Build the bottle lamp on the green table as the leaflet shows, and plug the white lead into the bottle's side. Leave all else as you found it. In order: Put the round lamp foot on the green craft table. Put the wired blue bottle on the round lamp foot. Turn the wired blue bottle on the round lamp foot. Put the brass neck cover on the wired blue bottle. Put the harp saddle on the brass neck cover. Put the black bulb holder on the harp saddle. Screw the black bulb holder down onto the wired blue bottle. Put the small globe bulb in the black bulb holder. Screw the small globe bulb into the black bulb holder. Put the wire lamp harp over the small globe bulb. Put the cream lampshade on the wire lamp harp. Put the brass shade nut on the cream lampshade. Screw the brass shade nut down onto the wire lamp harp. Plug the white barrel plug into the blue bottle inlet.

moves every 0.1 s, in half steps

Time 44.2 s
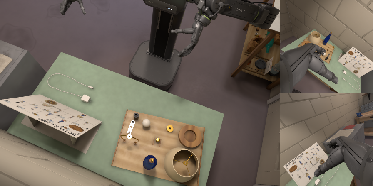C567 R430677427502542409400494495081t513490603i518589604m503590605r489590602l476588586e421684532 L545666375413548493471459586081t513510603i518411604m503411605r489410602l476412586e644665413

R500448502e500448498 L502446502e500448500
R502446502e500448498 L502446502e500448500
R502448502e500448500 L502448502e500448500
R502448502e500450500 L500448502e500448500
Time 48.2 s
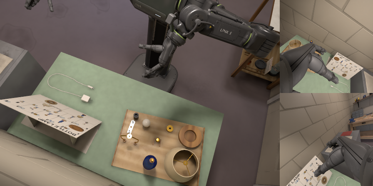C567 R405655408487542410401494512081t513490603i518589604m503590605r489590602l476588586e414659514 L510643339413548508485459590081t513510603i519411604m504411605r489436601l477425591e614642360

Lr502541458l506551471
Lr502519461l504533461
Lr501504478l501509470
Ll500500489
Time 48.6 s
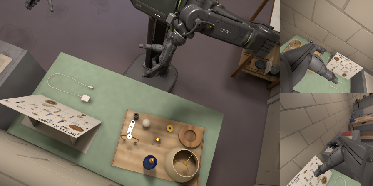C567 R405655408487542410401493512081t513490603i518589604m503590605r489590602l476588586e414659514 L510643339413548507485459590081t513511603i520411604m505411605r492466558l482468553e614642360

Lt500499500i500503501m500501500r500500497l500499495
R500498502500494500500 L511512494499500496500t500494501i500509501m500507500
R500498502500484500500 L526530485500500490500t500489501i500514501m500512500
R498496502500472500500 L548554473499500482500t500485501i500512500m500512500
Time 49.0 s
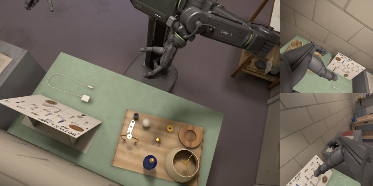C567 R404655408491542410400494506081t513490603i518589604m503590605r489590602l476588586e415658516 L512646338414551508484460590069t513503604i520423606m505419605r492466556l482467550e615643361

R498496502500462500500 L565574464500502476500t500487500i500510500m500512500
R496494503500454500500 L575588456499502472500t500497500i500501500m500501500
R496494503500452500500 L579594451501502469500t501483499i500509500m500510499r500500499l501500499
R494494503500450500500 L580596449500502467500t500496500i500502500m500503500r500501500l501500500
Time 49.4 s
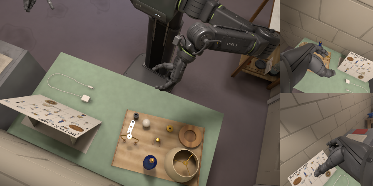C567 R405654408514543411402494481081t513490603i518589604m503590605r489590602l476588586e422648525 L524661330424564508479463590046t513489605i520431606m505429605r492466555l482467550e621650364

R494494503500450500500 L580596449502502467500i500503500m500505500r500500501
R494492503498450500500 L579596451501500469500r500500501
R492490503498454500500e506478499 L575592454501500469500
R490488502496458501500 L575592454501500469500
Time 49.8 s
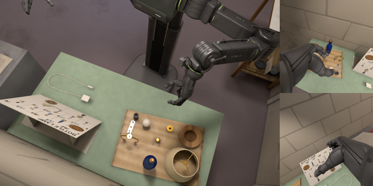C567 R405654408539543419411495455081t513490603i518589604m503590605r489590602l476588586e426640528 L537677322436576510473466590046t513490604i520431606m505431605r492466556l482467550e626655368

R492488499496456501500 L575594454502502469500
R496492499498450500500 L577596452502502469500
R499492496498448500500 L577596452502502467500
R503492495498446500500 L579596451502500467500
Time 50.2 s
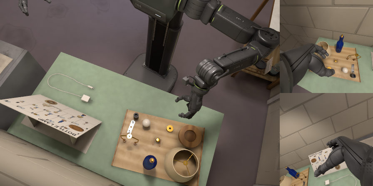C567 R403653408559542431426494433081t513490603i518589604m503590605r489590602l476588586e421652524 L550694313451586512469470590046t513490604i520431606m505431605r492466556l482467550e628658371

R505492495498448502500 L580598451502500467500
R504494497498456502500 L568582459503500473500
L542550476
L519520491
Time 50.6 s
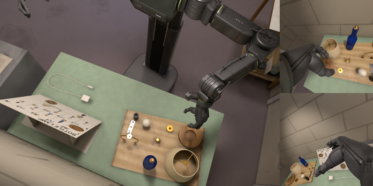C567 R404652408572542446443493418081t513490603i518589604m503590605r489590602l476588586e415658517 L560706307463592514465473590046t513490604i520431606m505431605r492466556l482467550e628660371

hold
hold
hold
hold
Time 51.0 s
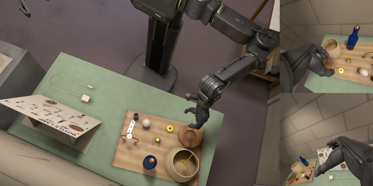C567 R404652408573542446443493418081t513490603i518589604m503590605r489590602l476588586e415658516 L561707307464592513465473590046t513490604i520431606m505431605r492466556l482467550e628660370

R502500502500498500500t500501500i500499500m500499500r500499500l500499500e497502496 L502500500
R502498502500488500500t500504501i500498501r500498500l500499501 L518522489501500494500
R502502502500476498500t501500500r500499500l500501500e474620421 L544554474501502484500e497500496
R519530494499476496500t500500501m500499500r500499500l500499501 L564580460504502475500e487500482
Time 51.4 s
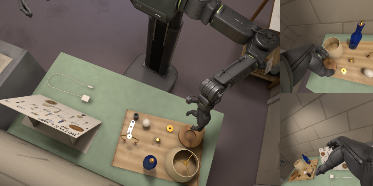C567 R405651408576543451449493415081t513492604i518588605m503589605r490588602l476588586e413660513 L563710305467593514464474590046t513490604i520431606m505431605r492466556l482467550e628660370

R535574494496490489500m500499500l500499501e491614453 L574592450505502471500e480502477
R546610498493506483500e529604523 L576594450504502469500
R565620498493512485500e543586545 L573590456505502471500
R577620498494514487500e546580540 L563574466504502475500e471506473
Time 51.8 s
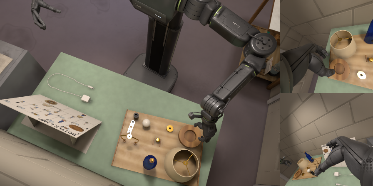C567 R414668405580536451450494414081t513491604i518587605m503588605r490588602l476586587e415679512 L577727296484597518461477589046t513490604i520431606m505431605r492466556l482467550e624660366

R578622494494514487500e547578532 L548558475503500481500
R577622488493512485500 L529538482
R577622486493512485500 L513518492499500494500
R577622486493512485500 L506506497
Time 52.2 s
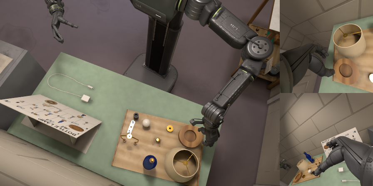C567 R427689402578527444443495418081t513491604i518587605m503588605r490588602l476586587e423692517 L582734293491598519460479589046t513490604i520431606m505431605r492466556l482467550e621661363

R577622488494512487500
R579622488494512487500
R579622486494512487500
R579622486494512487500e574580495
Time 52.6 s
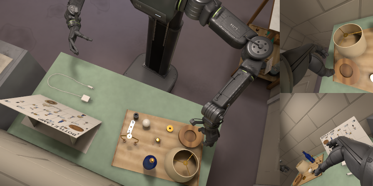C567 R438706400576520438437497422081t513491604i518587605m503588605r490588602l476586587e433705518 L582734293491598519460479589046t513490604i520431606m505431605r492466556l482467550e621661363

R577622486494512487500
R577622486494512489500
R577622486494512489500
R577618486492512489500
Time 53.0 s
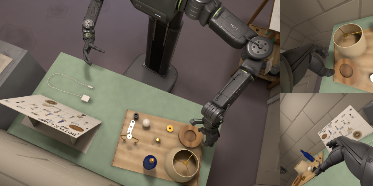C567 R452729397572511431431498427081t513491604i518587605m503588605r490588602l476586587e451720516 L582734293491598519460479589046t513490604i520431606m505431605r492466556l482467550e621661363

R573612487492512489500
R563594489494510491500
R547572491495508493500
R528544497
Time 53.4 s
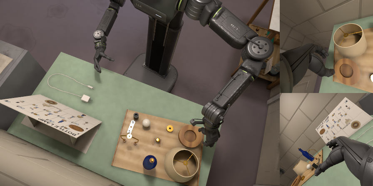C567 R462744394569504427427499431081t513491604i518587605m503588605r490588602l476586587e475730510 L583734293491598519460479589046t513490604i520431606m505431605r492466556l482467550e621661363

R512522500
R505508503
hold
hold
hold
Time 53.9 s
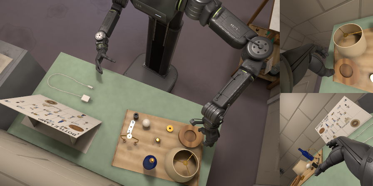C567 R463746394568503427427499432081t513491604i518587605m503588605r490588602l476586587e479731509 L582734293491598519460479589046t513490604i520431606m505431605r492466556l482467550e621661363

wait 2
R497498505 L499496504
L499496506
hold
L499496504
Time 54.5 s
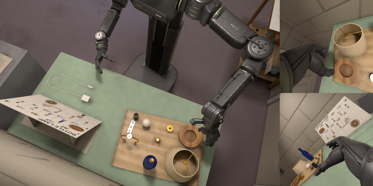C567 R463746394568504427427499432081t513491604i518587605m503588605r490588602l476586587e479731509 L582734293491598519460479589046t513490604i520431606m505431605r492466556l482467550e621661363

hold
hold
L504518501
L510542498
L519574494
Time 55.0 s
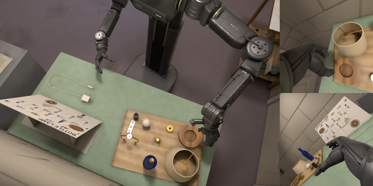C567 R463746394568504427427499432081t513491604i518587605m503588605r490588602l476586587e478731509 L583736293491598519460479589046t513490604i520431606m505431605r492466556l482467550e621661363

L525596491
L527604491
L527600493
L522580496
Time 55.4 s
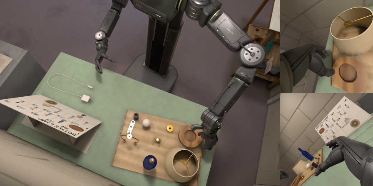C567 R463746394568504427427499432081t513491604i518587605m503588605r490588602l476586587e478731509 L587753291491598519460479589046t513490604i520431606m505431605r492466556l482467550e616665359

L516556497
L508530499
hold
L500504502
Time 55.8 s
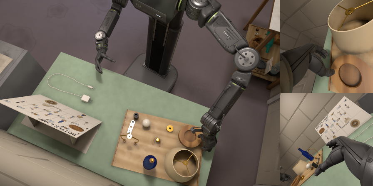C567 R463746394568504427427499432081t513491604i518587605m503588605r490588602l476586587e479731509 L589760291491598519460479589046t513490604i520431606m505431605r492466556l482467550e613668358

hold
hold
hold
L488516502e479502486
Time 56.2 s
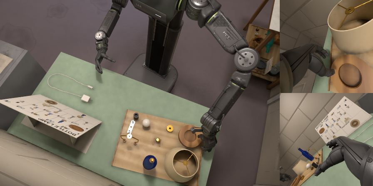C567 R463746394568504427427499432081t513491604i518587605m503588605r490588602l476586587e479731509 L589761291491598519460479589046t513490604i520431606m505431605r492466556l482467550e613668358

L476536502e466512480
L470550501
L470556501
L478550502500502500500
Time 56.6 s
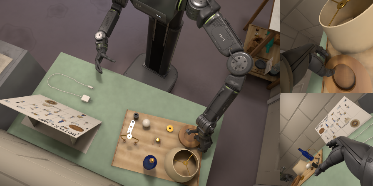C567 R463746394568504427427499432081t513491604i518587605m503588605r490588602l476586587e478731509 L585768290491598519460479589046t513490604i520431606m505431605r492466556l482467550e607671354

L489540504
L497524505
hold
hold
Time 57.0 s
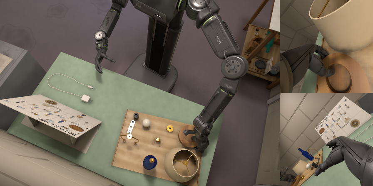C567 R463746394568504427427499432081t513491604i518587605m503588605r490588602l476586587e478731509 L584773291491598519461479590046t513490604i520431606m505431605r492466556l482467550e604674353

Lt500497500i500503500m500503500
Lt500495500i500505500m500505500
Lt500495500m500505500
Lt500495500i500506500m500505500
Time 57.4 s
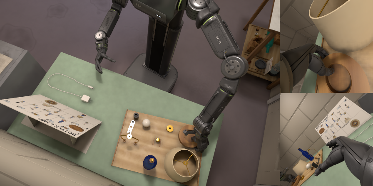C567 R463746394568504427427499432081t513491604i518587605m503588605r490588602l476586587e478731509 L584773291491598519461479590038t513486604i520435606m505435605r492466556l482467550e604674353

Lt500496500i500506500m500505500
Lt500496500i500506500m500505500
Lt500496500i500501500m501500500
Lt500496500m500499500
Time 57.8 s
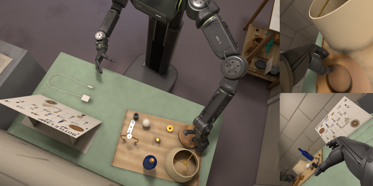C567 R463746394568504427427499432081t513491604i518587605m503588605r490588602l476586587e478731509 L584773290491598519461479590029t513481605i520440606m506439605r492466556l482467550e604674353

Lt499496500
Lt499496500
Lt500496499i500505499m500503499r500500499
Lt501485496i499510498m500508498r500500498l500500498
Lt503475491i498515496m500513496r500500497
Lt503472488i498516495m499514495
Lt503471488i498516495m499514495r500500498l501500498
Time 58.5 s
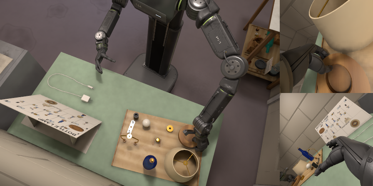C567 R463746394568504427427499432081t513491604i518587605m503588605r490588602l476586587e478731509 L584773291491598519461479590024t512477604i520442605m505441605r492466553l482467548e604674353

Lt503475490i499514496m500512496r500500498
Lt502480493i499511497m500509497r500500498l501500498
Lr500500498l500500498
Lr500500498l500500498
Lr500500498l500500498
hold
L498492502r500499498l500499499
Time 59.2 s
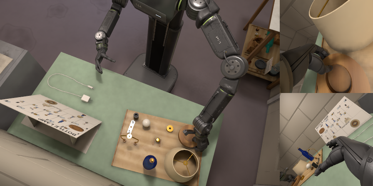C567 R463746394568504427427499432081t513491604i518587605m503588605r490588602l476586587e478731509 L584773291491598519461479590024t512478604i520442605m505441605r492467549l482467544e604674353

L498482502
L498470502
L501462504t503476492i498513497m500510497r500499499l500499499
L494460511t503473490i498514496m500512496
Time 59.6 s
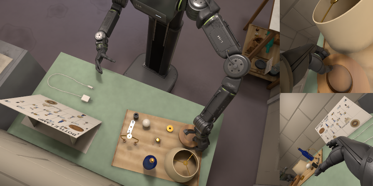C567 R463746394568504427427499432081t513491604i518587605m503588605r490588602l476586587e478731509 L584770291492598518461480590024t513478604i520442605m505441605r492465548l482466543e606673354

L481460520500504500500t504471488i498515496m500513496
L464462537502508500500r499499499
L443470557502514500500
L430476572502518502500t503471488m500512496
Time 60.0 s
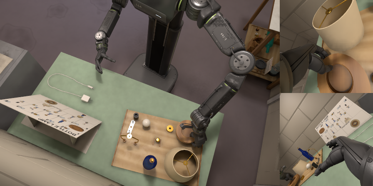C567 R463746394568504427427499432081t513491604i518587605m503588605r490588602l476586587e478731509 L578765297493598519465480592024t513478604i520442605m505441605r491465547l482465543e610670356

L421480579500518502500
L419480582500520502500
L418480584502520502500
L420480584502520502500
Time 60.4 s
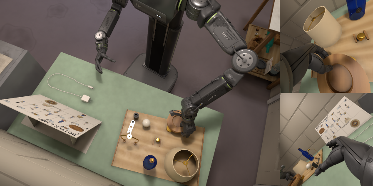C567 R463746394568504427427499432081t513491604i518587605m503588605r490588602l476586587e478731509 L564762310495598519476481595024t513478604i520442605m505441605r491465547l482465543e612669357

L420482584502520502500
L419482582502520502500
L417482582502520502500
L417482582502520500500
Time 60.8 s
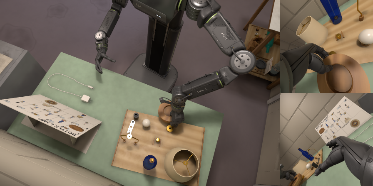C567 R463746394568504427427499432081t513491604i518587605m503588605r490588602l476586587e478731509 L551760323497598519487481597024t513478604i520442605m505441605r491465547l482465543e610670356

L417484580502520500500e460506479
L415486579502520502500e449504475
L412490575504520501500
L409494571504520501500
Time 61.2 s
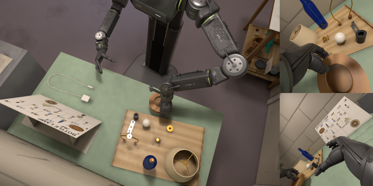C567 R463746394568504427427499432081t513491604i518587605m503588605r490588602l476586587e479731509 L539759334499598519496481598024t513478604i520442605m505441605r491465547l482465543e602671352

L407498568502520500500
L404500562502520500500e410516474
L399502557502520502500e400512476
L398506551502520502500e397512480
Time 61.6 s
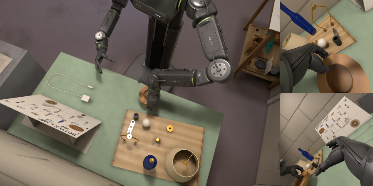C567 R463746394568504427427499432081t513491604i518587605m503588605r490588602l476586587e479731509 L520760345502598520509480598024t513478604i520442605m505441605r491465547l482465543e589674347

L397510547502520502500e396520488
L396512545502520500500e397522494
L396514543502520500500e396522501
L396514543502520502500e398522506
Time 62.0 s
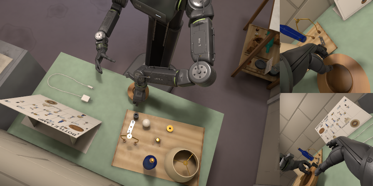C567 R463746394568504427427499432081t513491604i518587605m503588605r490588602l476586587e479731509 L503763352505598520520480596024t513478604i520442605m505441605r491465547l482465543e571677346

L396514543502520502500e401526514
L396514541500520502500e402522518
L396514541500520502500e403522524
L396514541500520502500e406522529
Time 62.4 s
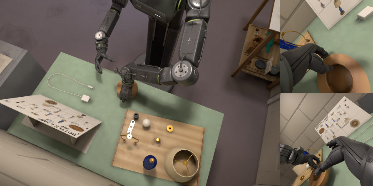C567 R463746394568503427427499432081t513491604i518587605m503588605r490588602l476586587e479731509 L486766359507598519531480593024t513478604i520442605m505441605r491465547l482465543e555681348

L398514541502518500500e409522535
L409514537502518500500e419520535
L426518530502514500500e437526534
L449520521500510502500e461532530
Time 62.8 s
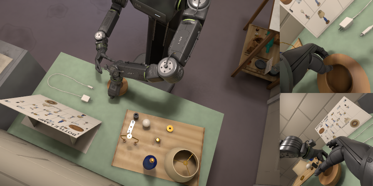C567 R462746395568503427427499432081t513491604i518587605m503588605r490588602l476586587e479731509 L471769364509598519540479589024t513478604i520442605m505441605r491465547l482465543e541685354

L472524511e478530522
L489526506e489524516
L498526502e494518511
L502520502
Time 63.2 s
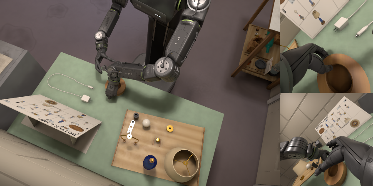C567 R463746395568503427427499432081t513491604i518587605m503588605r490588602l476586587e479731509 L468774365508598518541480589024t513478604i520442605m505441605r491465547l482465543e538689358

hold
hold
Lt503472488i498516495r500499500
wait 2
L502500502t501485496i499508498m500507498
Lt501500500i499500500m500501500r500501500
